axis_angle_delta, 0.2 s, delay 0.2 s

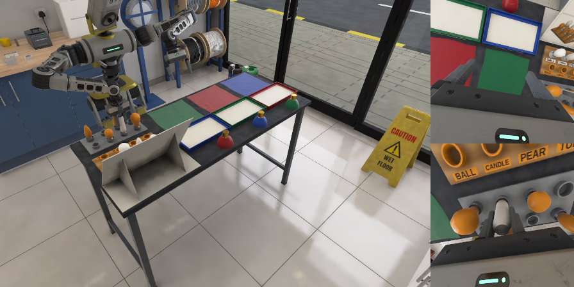R 374 -146 91, 0 0 -100, 1 -100 0, 29. L 418 230 265, 48 0 -88, 1 -100 0, 110. Base. Camera 1624 -572 967, -58 50 -64, 65 76 0

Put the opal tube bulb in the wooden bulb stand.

right position: 0.1 0.0 4.9; gripper: 2.5
base: 0.0 0.0 0.0
